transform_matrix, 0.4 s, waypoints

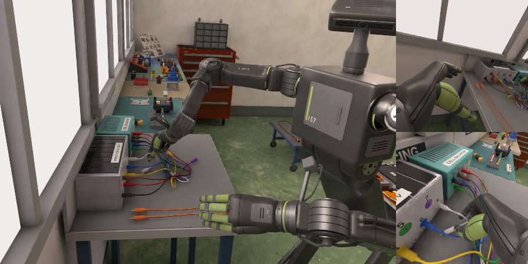R 533 -389 60, 44 -10 -89, -22 -98 0, 7, tips 15 31 124, 15 62 125, 6 44 74, -10 40 66, -22 39 59. L 526 161 191, -2 -85 -53, -96 17 -23, 96, tips 15 12 123, 21 -106 124, 4 -106 125, -13 -107 122, -28 -104 102. Base. Camera 872 685 602, -42 -83 -36, -90 42 6
right matrix: 0.873 -0.218 0.437 0.533 -0.195 -0.976 -0.096 -0.389 0.448 -0.001 -0.894 0.060; gripper: 0.007; thumb: 0.015 0.031 0.124; index: 0.015 0.062 0.125; middle: 0.006 0.044 0.074; ring: -0.010 0.040 0.066; little: -0.022 0.039 0.059
left matrix: -0.287 -0.958 -0.018 0.526 -0.504 0.167 -0.847 0.161 0.815 -0.234 -0.531 0.191; gripper: 0.096; thumb: 0.015 0.012 0.123; index: 0.021 -0.106 0.124; middle: 0.004 -0.106 0.125; ring: -0.013 -0.107 0.122; little: -0.028 -0.104 0.102
base: 0.000 0.000 0.000

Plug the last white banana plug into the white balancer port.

right matrix: 0.874 -0.210 0.437 0.531 -0.189 -0.978 -0.094 -0.393 0.447 -0.001 -0.895 0.061; gripper: 0.008; thumb: 0.015 0.030 0.124; index: 0.015 0.064 0.125; middle: 0.006 0.044 0.075
left matrix: -0.287 -0.958 -0.018 0.526 -0.505 0.167 -0.847 0.162 0.814 -0.234 -0.532 0.191
base: 0.000 0.000 0.001
